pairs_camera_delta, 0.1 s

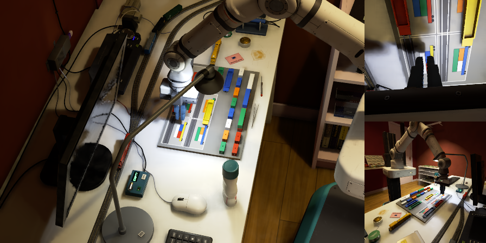R -6 -19 1850, 2 73 68, 97 15 -18, 6. Base. Camera 1421, -4 -66 -75

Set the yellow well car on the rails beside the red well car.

position x=+0 y=+0 z=+0 grip=-3
